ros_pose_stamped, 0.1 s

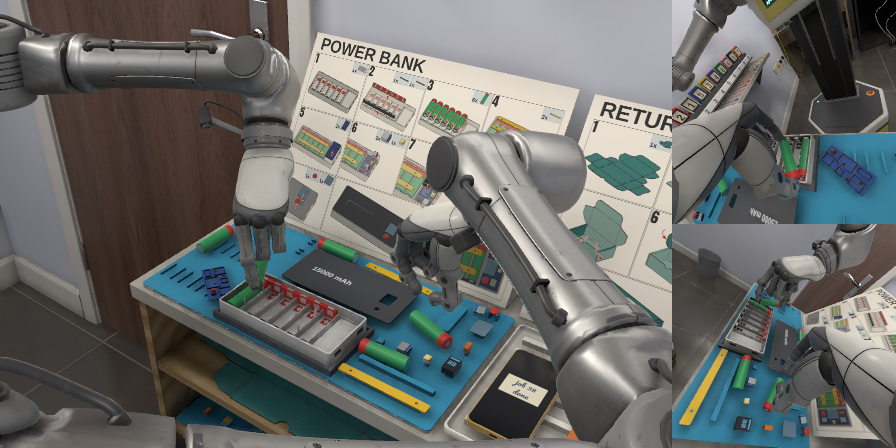R 651 -155 82, 0 0 -100, 21 98 0, 5, tips 17 36 122, 19 66 124, 7 47 80, -11 44 72. L 588 64 70, -1 -1 -100, 78 63 -2, 40, tips 12 -12 134, 17 -88 135, 7 -48 68, -11 -47 60. Base. Camera 65 -489 604, 66 53 -53, 63 -78 0
right_pose: {position: {x: 0.6512, y: -0.1546, z: 0.0825}, orientation: {x: 0.104, y: 0.995, z: -0.001, w: 0.001}}
right_gripper: {position: 0.0045}
right_thumb: {thumb_x: 0.0172, thumb_y: 0.0357, thumb_z: 0.1220}
right_index: {index_x: 0.0187, index_y: 0.0659, index_z: 0.1241}
right_middle: {middle_x: 0.0068, middle_y: 0.0469, middle_z: 0.0804}
right_ring: {ring_x: -0.0107, ring_y: 0.0435, ring_z: 0.0718}
left_pose: {position: {x: 0.5879, y: 0.0637, z: 0.0701}, orientation: {x: -0.433, y: -0.901, z: 0.008, w: 0.001}}
left_gripper: {position: 0.0402}
left_thumb: {thumb_x: 0.0123, thumb_y: -0.0119, thumb_z: 0.1338}
left_index: {index_x: 0.0169, index_y: -0.0883, index_z: 0.1353}
left_middle: {middle_x: 0.0065, middle_y: -0.0485, middle_z: 0.0681}
left_ring: {ring_x: -0.0110, ring_y: -0.0471, ring_z: 0.0602}
base: {forward: 0.0000, left: 0.0000, turn_left: 0.000}

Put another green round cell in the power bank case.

right_pose: {position: {x: 0.6512, y: -0.1547, z: 0.0825}, orientation: {x: 0.104, y: 0.995, z: -0.001, w: 0.001}}
right_gripper: {position: 0.0044}
right_thumb: {thumb_x: 0.0170, thumb_y: 0.0358, thumb_z: 0.1216}
right_index: {index_x: 0.0185, index_y: 0.0653, index_z: 0.1240}
right_middle: {middle_x: 0.0066, middle_y: 0.0473, middle_z: 0.0802}
right_ring: {ring_x: -0.0103, ring_y: 0.0429, ring_z: 0.0715}
left_pose: {position: {x: 0.5809, y: 0.0580, z: 0.0669}, orientation: {x: -0.550, y: -0.835, z: 0.006, w: 0.007}}
left_gripper: {position: 0.0249}
left_thumb: {thumb_x: 0.0122, thumb_y: -0.0211, thumb_z: 0.1329}
left_index: {index_x: 0.0174, index_y: -0.0792, index_z: 0.1346}
left_middle: {middle_x: 0.0065, middle_y: -0.0480, middle_z: 0.0685}
left_ring: {ring_x: -0.0110, ring_y: -0.0465, ring_z: 0.0603}
